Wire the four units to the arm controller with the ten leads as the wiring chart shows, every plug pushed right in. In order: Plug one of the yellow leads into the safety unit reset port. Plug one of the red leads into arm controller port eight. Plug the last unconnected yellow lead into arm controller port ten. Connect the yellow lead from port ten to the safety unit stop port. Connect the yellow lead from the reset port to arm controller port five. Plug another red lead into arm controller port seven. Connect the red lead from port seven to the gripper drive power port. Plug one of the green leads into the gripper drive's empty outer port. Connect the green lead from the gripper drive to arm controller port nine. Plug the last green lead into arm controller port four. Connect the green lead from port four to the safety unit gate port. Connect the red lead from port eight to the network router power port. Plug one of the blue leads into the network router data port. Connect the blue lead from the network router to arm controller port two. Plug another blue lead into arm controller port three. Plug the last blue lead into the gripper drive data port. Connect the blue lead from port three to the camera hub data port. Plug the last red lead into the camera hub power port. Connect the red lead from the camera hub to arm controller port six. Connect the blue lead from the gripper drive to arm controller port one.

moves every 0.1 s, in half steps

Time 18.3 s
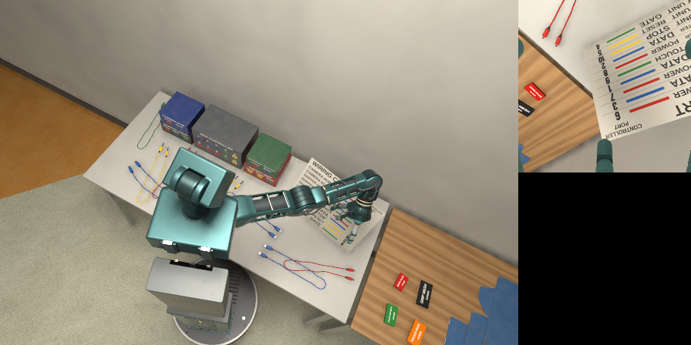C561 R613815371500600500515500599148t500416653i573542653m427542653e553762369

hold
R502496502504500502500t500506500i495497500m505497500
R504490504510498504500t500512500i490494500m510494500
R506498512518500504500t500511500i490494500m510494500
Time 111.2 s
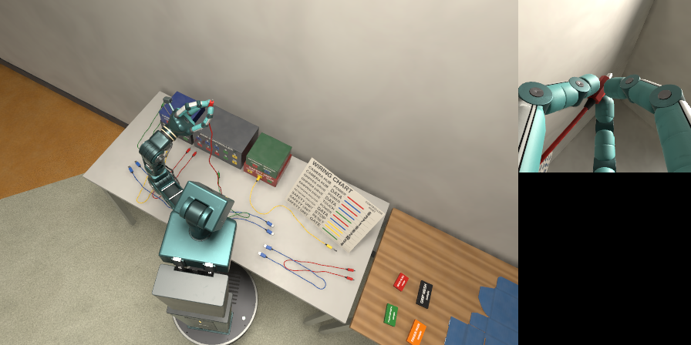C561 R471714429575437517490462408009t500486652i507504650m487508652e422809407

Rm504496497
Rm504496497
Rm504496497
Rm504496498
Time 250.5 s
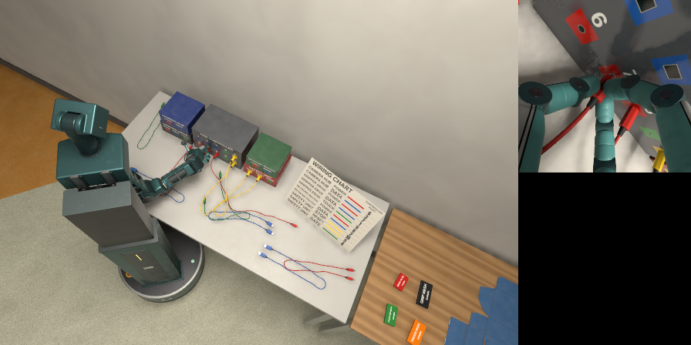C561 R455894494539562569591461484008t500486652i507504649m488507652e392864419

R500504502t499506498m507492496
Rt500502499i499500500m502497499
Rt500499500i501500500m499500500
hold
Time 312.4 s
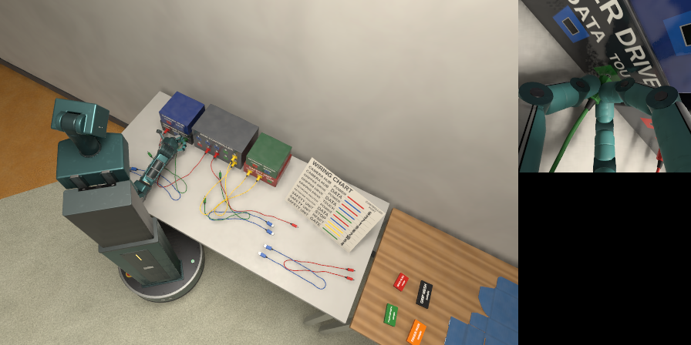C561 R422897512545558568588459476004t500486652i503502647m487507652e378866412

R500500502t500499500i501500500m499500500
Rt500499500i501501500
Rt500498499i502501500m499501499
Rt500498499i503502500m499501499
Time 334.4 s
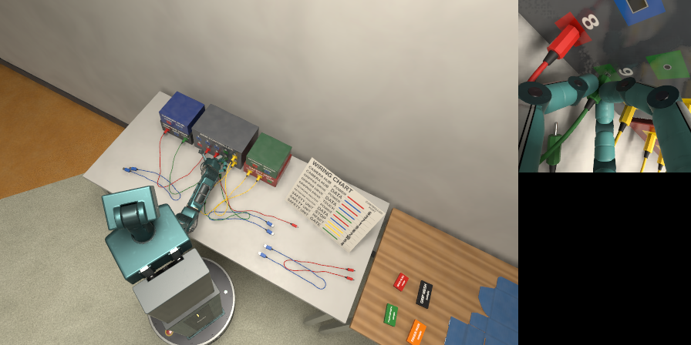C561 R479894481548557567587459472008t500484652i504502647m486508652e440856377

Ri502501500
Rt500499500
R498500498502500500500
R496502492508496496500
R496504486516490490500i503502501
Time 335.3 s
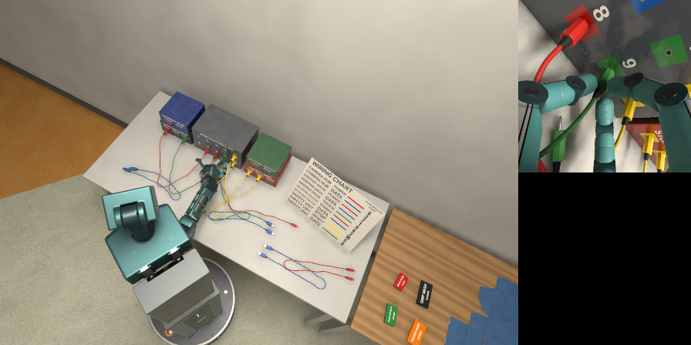C561 R477895477546540580585454474015t500483652i511506651m485509652e437860367

R498510492510494494500t500500501i503502502m500500501
Rt500502499i498499499m503498499
Rt500499502i503501502m499501502
Rt500501500i499499500m501499500
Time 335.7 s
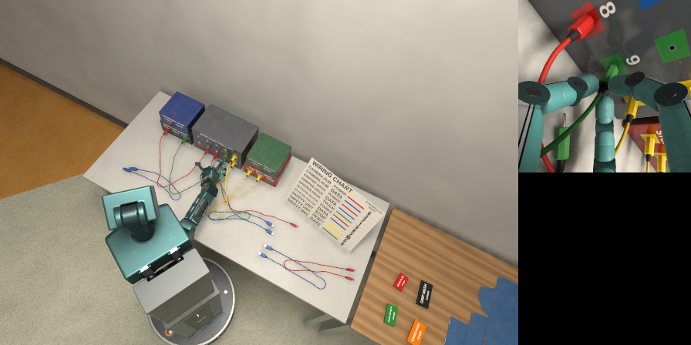C561 R477896476545535583584453474013t500485652i512507652m487507652e437861365

Rt500503499i495497498m505497498
Rt500504500i497498500m503498500
Rt500501500i499500500m501499500
Rt500503498i497498498m504498498
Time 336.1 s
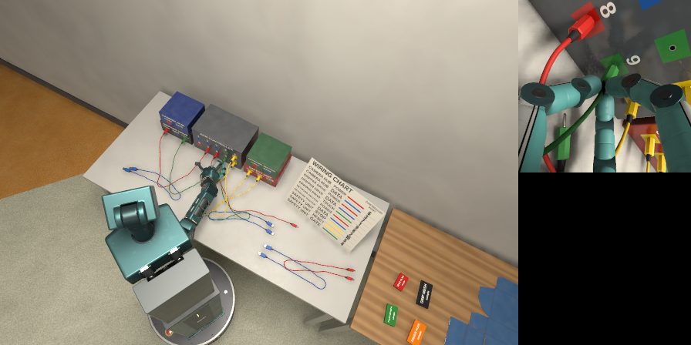C561 R477896476545535583584453474007t500487652i509505651m490506652e437861365

Rt500507497i493496496m508495496
hold
R498498500
Rm507496496
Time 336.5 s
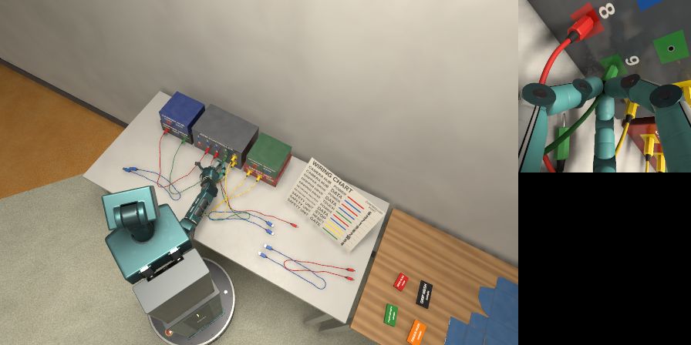C561 R477895476545535583584453474003t500489651i508504650m491505651e437861365

R500496500i493496497
R502494500
Rt500506497i493496496
R502498502m508496496
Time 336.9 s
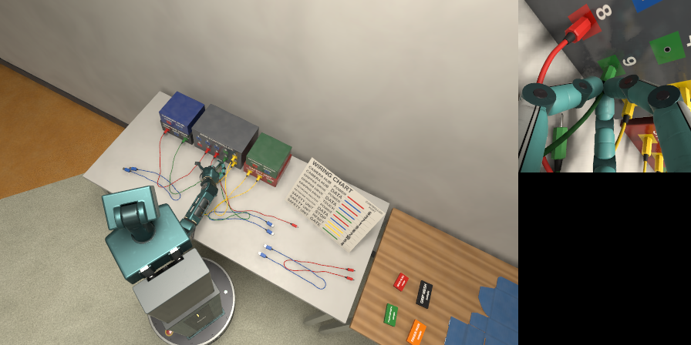C561 R477895476544535583584453474003t500489651i507504651m491505651e437861365

R504498508
R506500512i493496496m508495495
R508500516t500507497m509495495
R510500520
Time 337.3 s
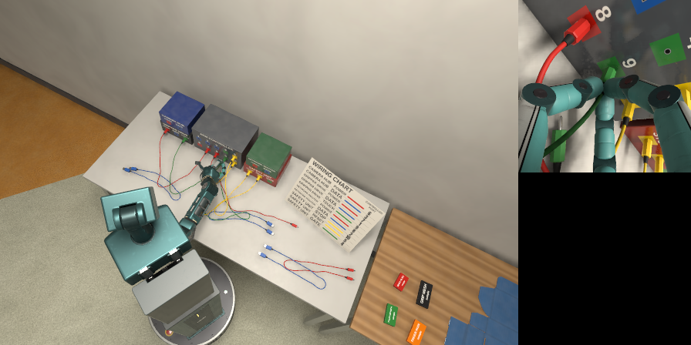C561 R477895477544535583585453474002t500489651i507504650m492505651e437861366

R512500522
R515498524
hold
hold
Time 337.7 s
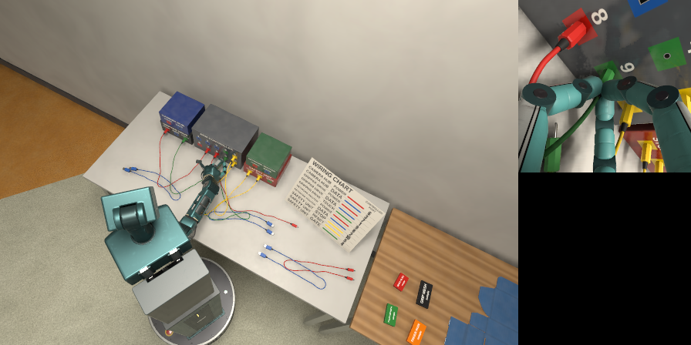C561 R478895479544535582585453474001t500489651i505503649m491505651e438860368

hold
R504500508t500511494i490494494m514492491
R502500502t500513493i488493492m517490489
Rt500509495i493496495m512493492
Rt500500499i503502501m502499498
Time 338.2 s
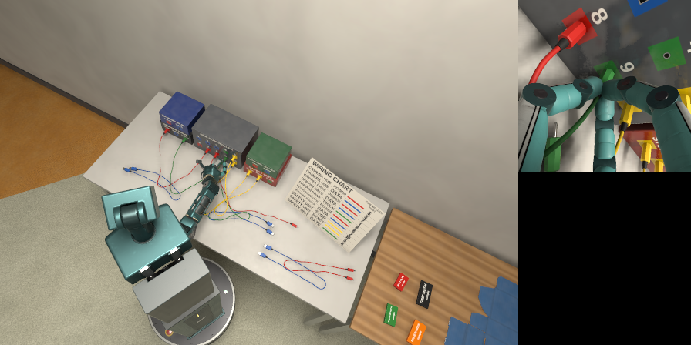C561 R478895479544535582585453474001t500489651i505503649m491505651e438860368

Rt500494501i510506503m495503501
R500500502t500493501i511506504m494504501
R500500502t500494502m493504502
R500500500t500496501
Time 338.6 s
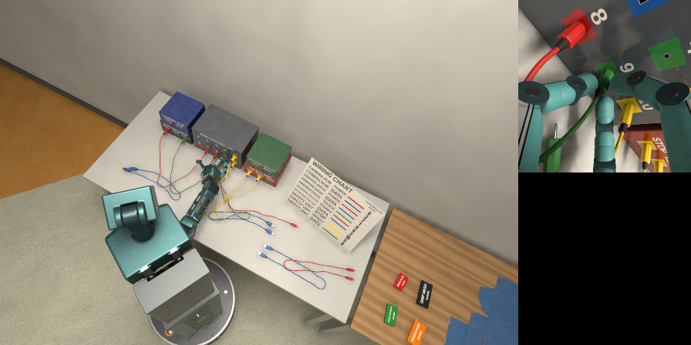C561 R478895479545535582584453474017t500483652i514508652m486508652e438860368

R496492494t500496500i504502500m496502500
R492484486
R488476478492500504500
R485468474486500508500
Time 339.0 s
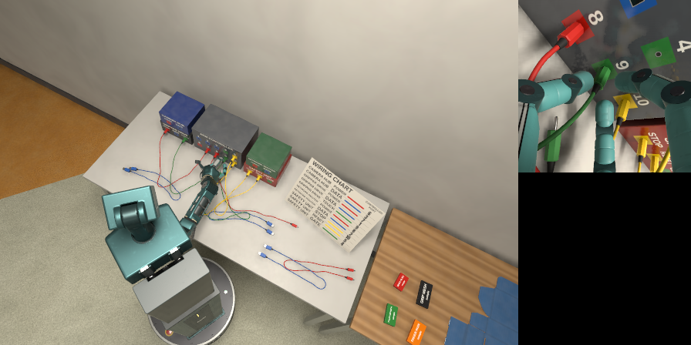C561 R477892476544537582585454475024t500479652i517510652m482510652e437861366

R487468474484500510500
R489474476484500508500
R492480482488500506500
R494486488492500504500
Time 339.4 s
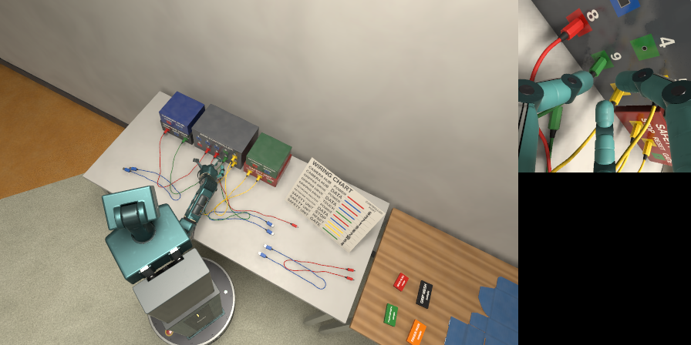C561 R474886471541548577588457480025t500479652i518510652m482510652e437861365

hold
hold
hold
hold
R484490488500498500500
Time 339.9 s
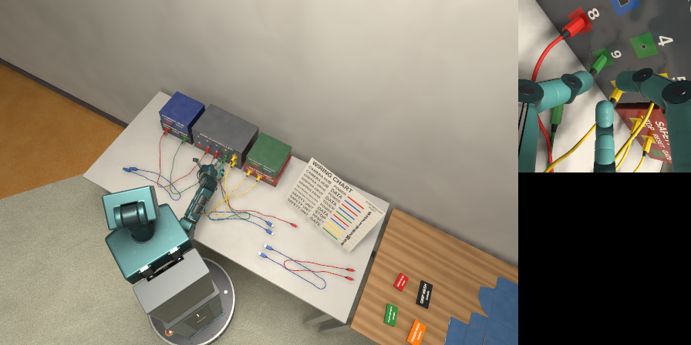C561 R474885470541550576588457481025t500479652i518510652m482510652e437861365

R467484475500496502500
R451484461498492502500
R441488449498488502500
R437496435498486502500
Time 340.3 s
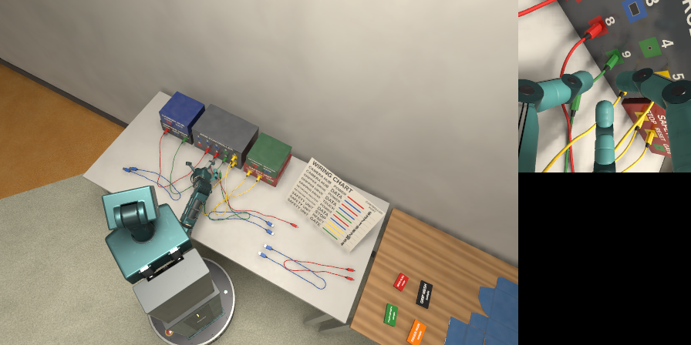C561 R464882462536551578590458487025t500479652i518510652m482510652e432864358

R440504425498486502500
R456510415498484500500
R476512407498482500500
R494516402498482500500
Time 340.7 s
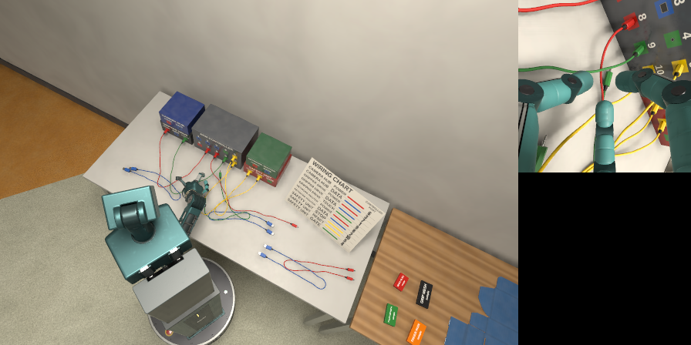C561 R454884444526553581591458498025t500479652i518510652m482510652e425866342

R508516402498484500500
R512518402496484500500
R512520402496484498500
R512524414496484498500
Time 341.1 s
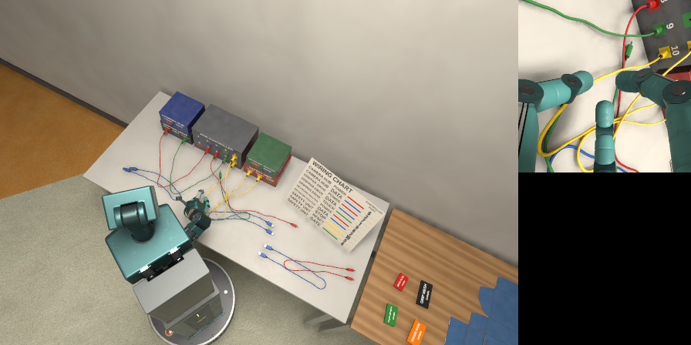C561 R455887422515554583590458511025t500479652i518510652m482510652e416865332

R510530428496484500500
R507532456496486500500
R506528482498490500500
R504516496498494500500
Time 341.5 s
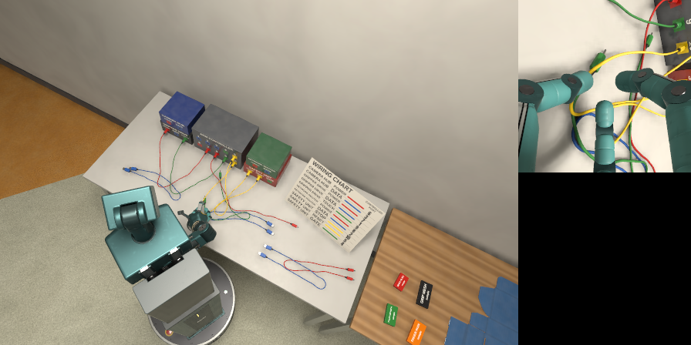C561 R456893412507556583589458521025t500479652i518510652m482510652e413864333

hold
hold
hold
R484494508
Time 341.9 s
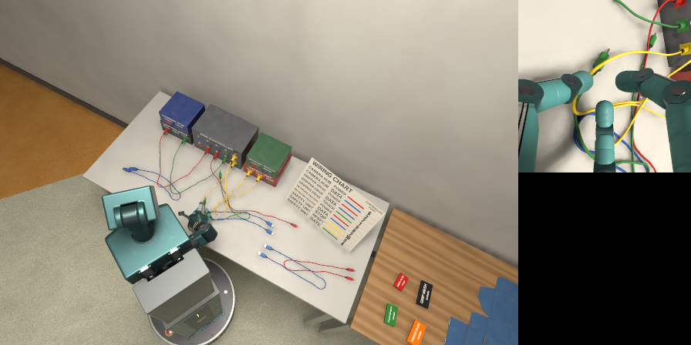C561 R456894412506556583588459522025t500479652i518510652m482510652e413865334

R466488519500502500500
R455490525500504500500
R451496527
R451504529
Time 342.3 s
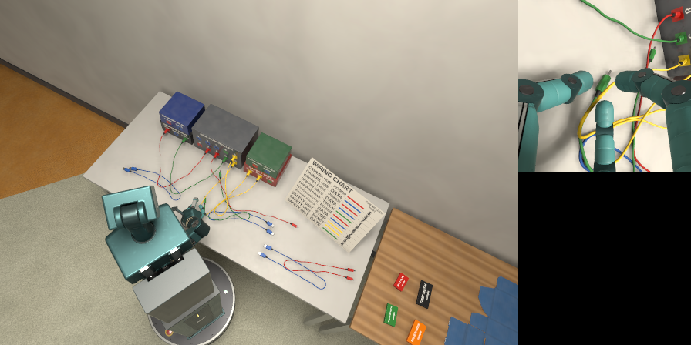C561 R448892417508556582589458520025t500479652i518510652m482510652e411864328

R455512529
R467520525
R482526516
R496528512
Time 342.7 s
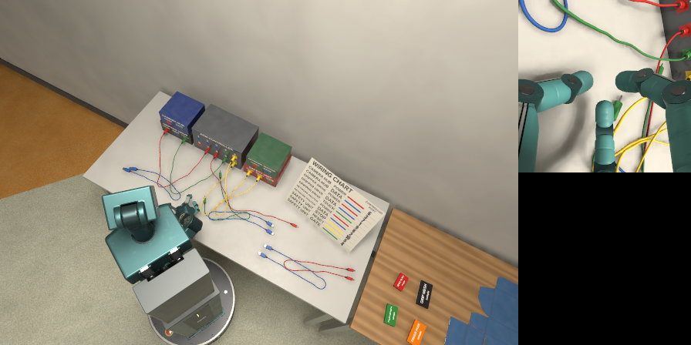C561 R440896422508556582589458520025t500479652i518510652m482510652e413863325

R508526510
R524514507500496500500
R538504505500494502500
R544500503
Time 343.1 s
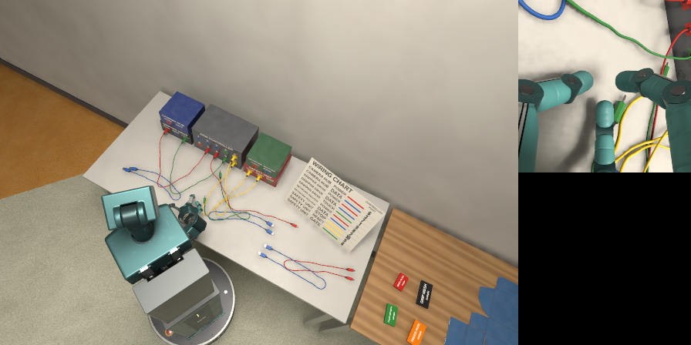C561 R444900424506556583588458522025t500479652i518510652m482510652e415864329

R542500503500496500500
R540500503500494498500
R540500503500494500500
R538500503500494500500
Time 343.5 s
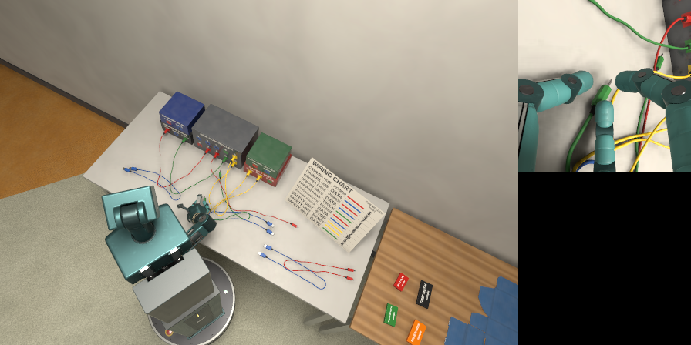C561 R454900424502556583587459525025t500479652i518510652m482510652e420865336

R532500503498494500500
R518500502
R506500500
hold
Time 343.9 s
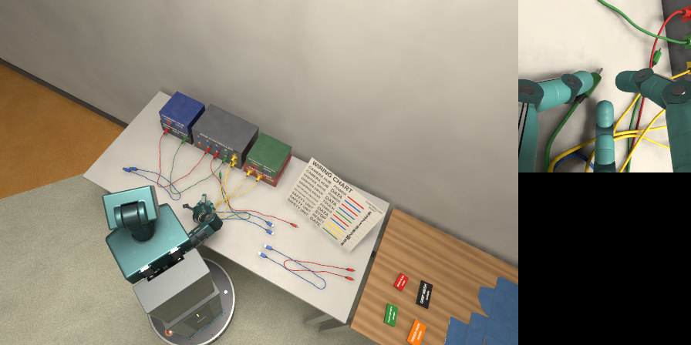C561 R458900425500556583587459528025t500479652i518510652m482510652e423866340

hold
hold
hold
R498498510502500500500
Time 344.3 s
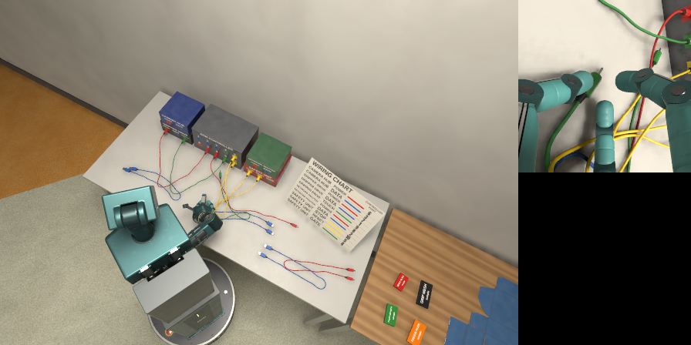C561 R458900425500556583587459528025t500479652i518510652m482510652e423866340

R494496516
R494506508
R498518498
R502524496
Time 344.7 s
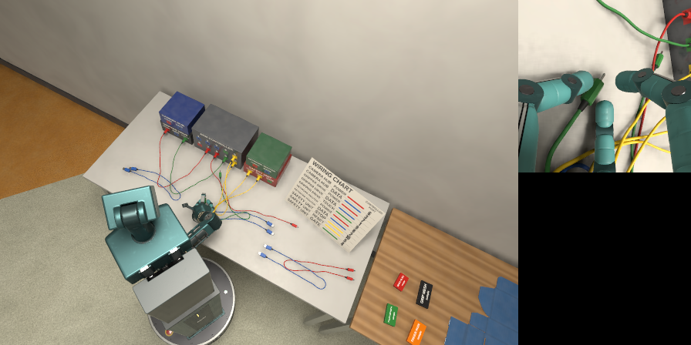C561 R457902426500556583587459528025t500479652i518510652m482510652e423866340

R502520496
R500512498
R500506498
Rm500500501
R500504498498502500500t500499501
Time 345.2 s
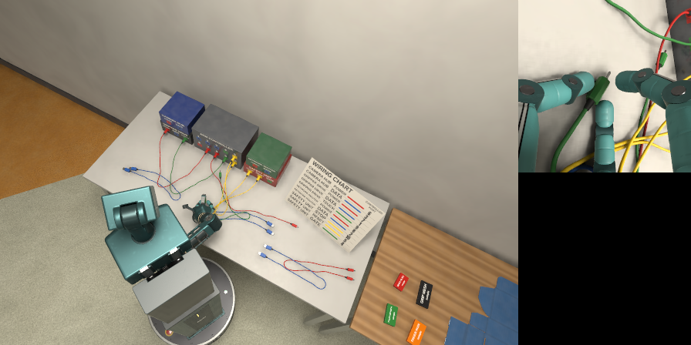C561 R457903426500555584587458528024t500480652i518510652m482510652e423866340

hold
hold
R500506500t500501501i498499500m502499500
Rt500504500i496498500m504497500
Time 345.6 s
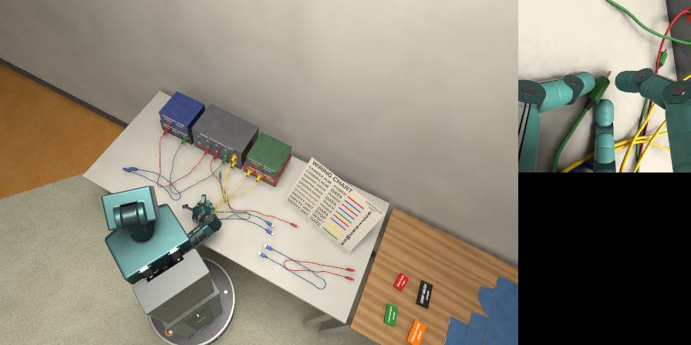C561 R457903426500555583587458527021t500481652i517510652m484509652e423866339

hold
Rt500504500i496498500m504498500
R500506500t500499500i499500500m501500500
R500506500t500503499i495497498m505497498
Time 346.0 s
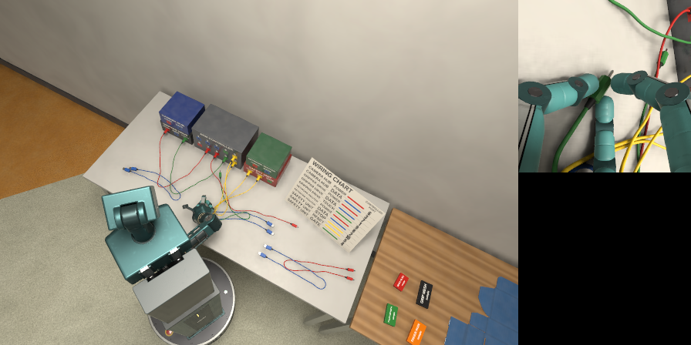C561 R457904426501555583587458527014t500484652i514508652m487508653e423866339

R500508500t500507497i491495495m510494495
Rt500509496i489494494m512493493
R500506500498500500500
Ri496498498
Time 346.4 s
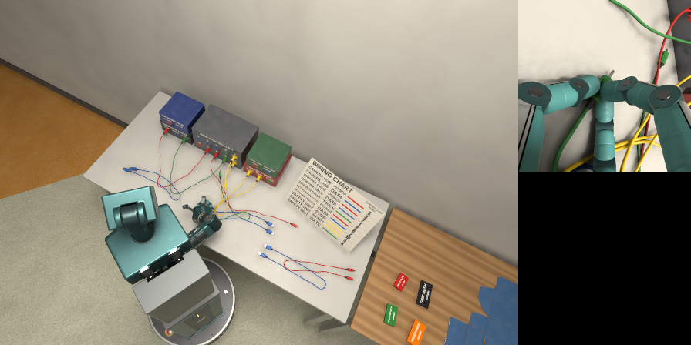C561 R457904426501555583587458527005t500486651i504502647m488507652e423866339

R500504500
R500494500
R500482498
R500474500t500507497i501500500m510494495
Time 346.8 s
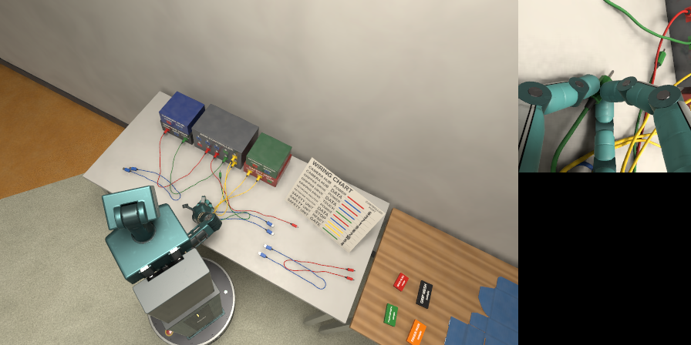C561 R458902426501556583587458527005t500486651i504502647m488507652e423866339

R500476500t500505498i502501501m508496496
R500476500
R500478500t500503499i505503503m505497498
R500486500
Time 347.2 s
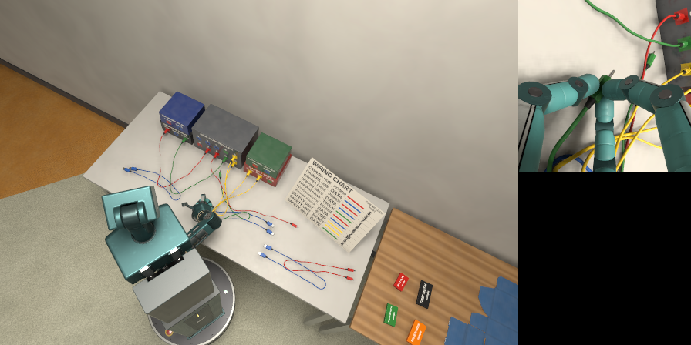C561 R457897426501556583587458527008t500485652i507504649m488507652e423866340

Ri503502502
hold
hold
R504496502504498498500
R506490504508494496500
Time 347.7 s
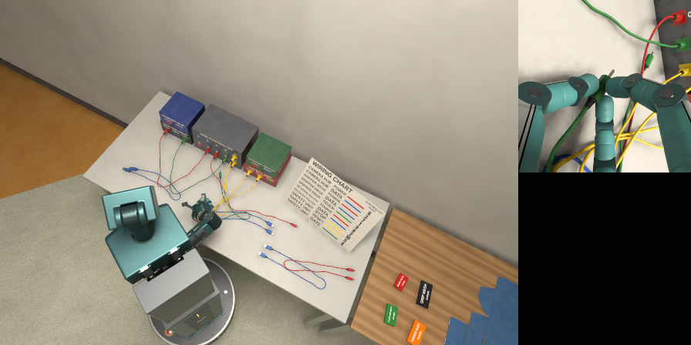C561 R458896426500555584586458527010t500485652i509505650m487507652e423866340

R512482508514490494500
R518474512518488494500
R524460515524488493500
R532448517530490495500
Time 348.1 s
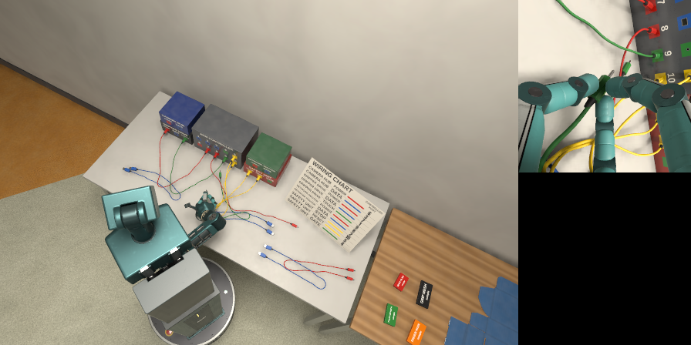C561 R461890429496543590582450528010t500485652i509505650m488507652e426866342

R538432517534496499500
R540420515534502505500
R540410511532506511500
R538406505528508515500t500505498i499499500m506496497
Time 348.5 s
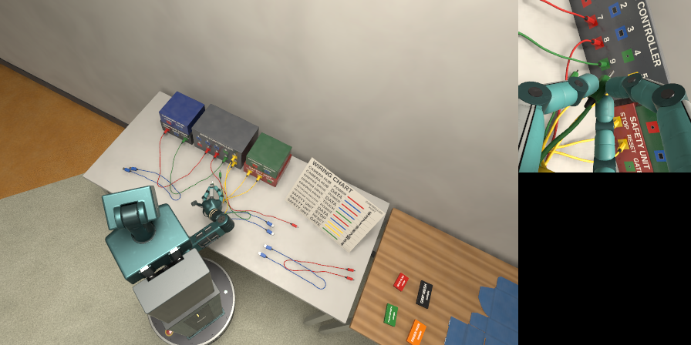C561 R470872432495520598584447515010t500485652i509505650m488507652e432865345

R532404497526508517500t500506498i498499499m507496496
R528402491526508517500t500507497i497498498m509495495
R526404483526506515500t500505498i498499499m508496496
R528404479526502513500t500506497i498499499m508495496
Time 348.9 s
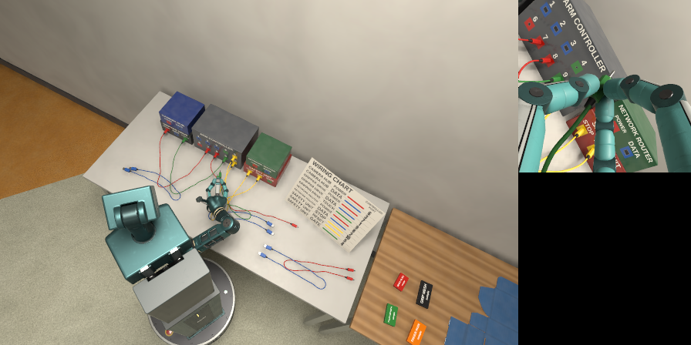C561 R477851430499500600590457501008t500485652i507504649m488507652e437865346

R527406475526500511500t500507497i498499499m509495495
R527412471524500511500t500508496i497498498m511494494
R523422471522498510500
R521430474520496508500
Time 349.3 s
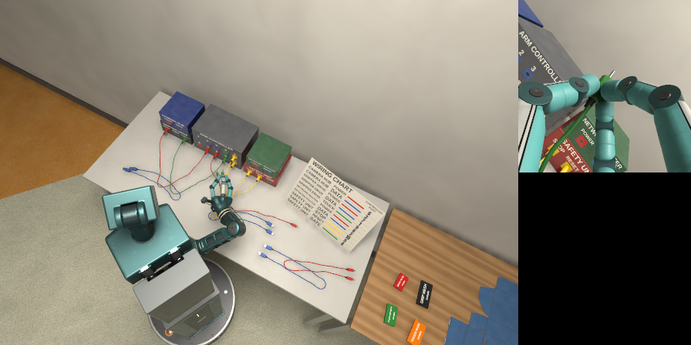C561 R482831424499483599594465495005t500486652i504502647m488507652e443863347

R521436474518496508500t500507497i501500500m509495495
R521440474516496508500t500504498i504502502m506497497
R521442474514494508500t500503499i504503503
R523442473512492508500m505497498
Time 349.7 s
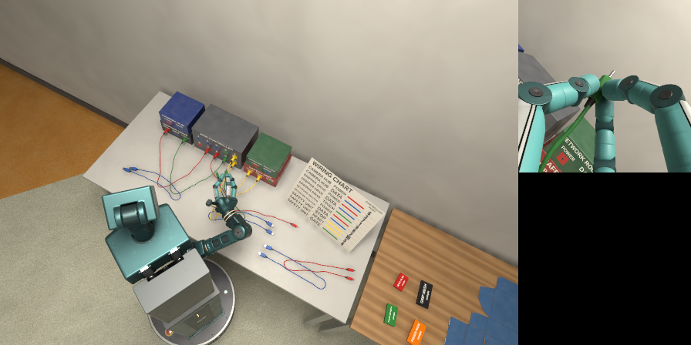C561 R487817418497472596596471495008t500485652i507504649m488507652e450861348

R523442473512492506500
R523442473512492506500
R521440474512490506500
R521440474510490504500
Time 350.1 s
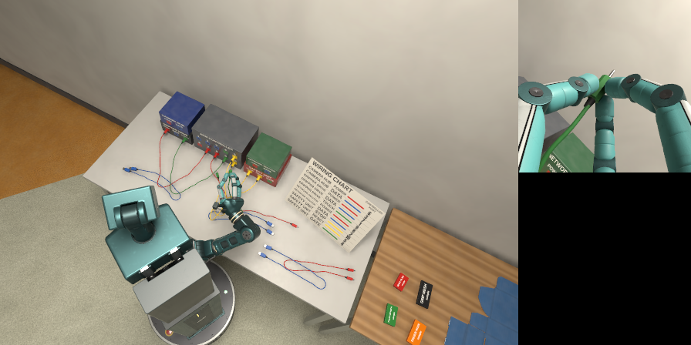C561 R491806413493465593597475498009t500485652i508505650m487507652e460858348

R521438476510490502500
R524438477508490502500
R522438482508492500500
R520434486508492498500
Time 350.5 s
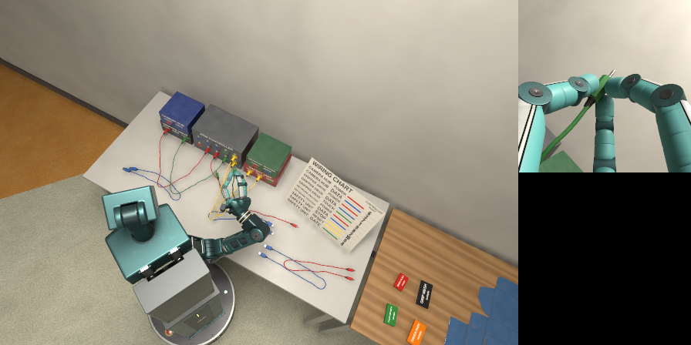C561 R497791407485458590597477505009t500485652i508505650m487507652e471852348

R518434490508492496500
R518432492508494496500
R516432496506496496500
R514432500506496496500
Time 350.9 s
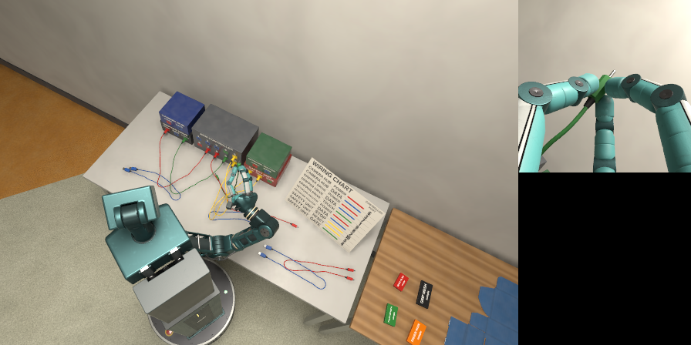C561 R500776406480455587596473509009t500485652i508505650m487507653e482843350

R510432502506498496500
R510430504506500498500
R510430504504500498500
R508430502
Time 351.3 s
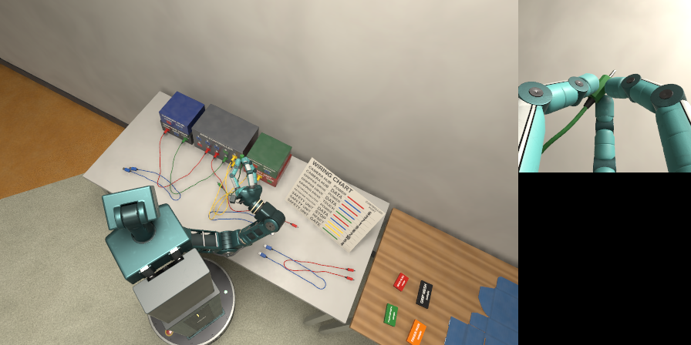C561 R503761406477452585595470509009t500485652i508505650m487507653e491833352

R510432500502498502500
R510432500500498502500
R510432500496496500500
R510434498494496498500
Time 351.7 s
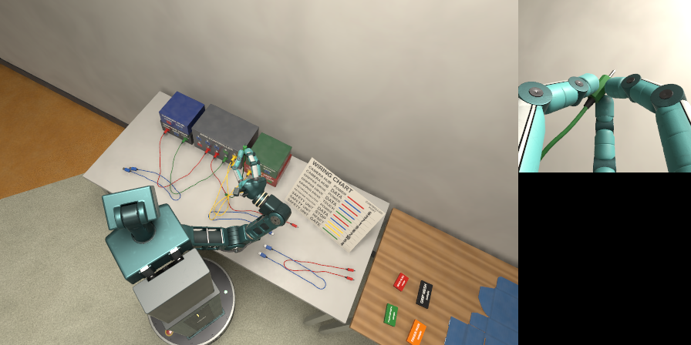C561 R505746406475453585595471511009t500485652i508505650m487507653e498822353

R510446496496498496500
R508460496496498494500
R504478498
hold
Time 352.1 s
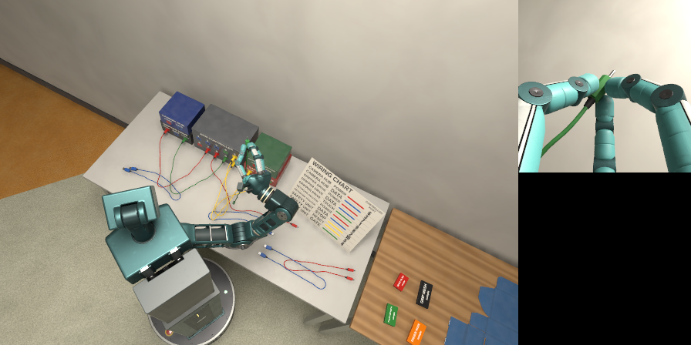C561 R506737406472457586594468514009t500485652i508505650m487507653e503811353

hold
hold
hold
hold
